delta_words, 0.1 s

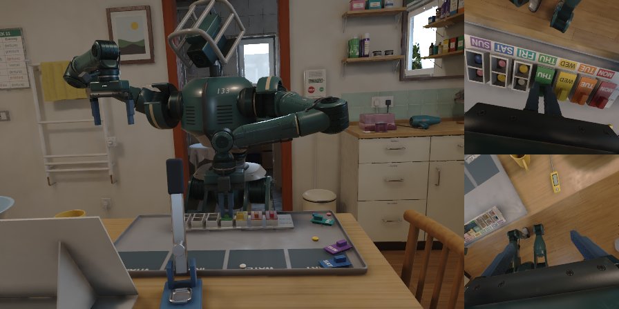R -370 80 1041, 0 100 0, -96 0 29, 110. L -33 344 902, 0 100 0, 100 0 -6, 11. Base. Camera 1191, -1 19 98, 100 5 0

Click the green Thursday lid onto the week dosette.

R up 1 away 1 tipaway 0 L left 1 up 4 tipaway 0 close 11 B500500500
